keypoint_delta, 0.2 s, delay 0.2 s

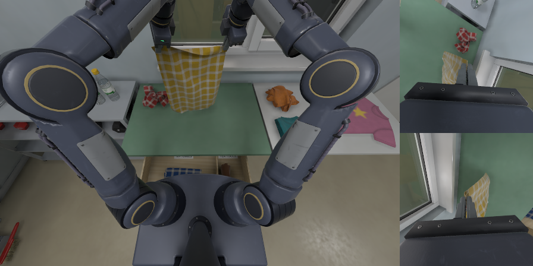R 106 299 584, -12 89 44, 23 46 -86, 2. L -155 270 515, -33 86 38, -23 -46 86, 2. Base. Head 0 60. Camera 1482, 0 87 50, 100 0 0

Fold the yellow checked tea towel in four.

R500513497502501498500497506 L500512498501502496499498504 B500500500
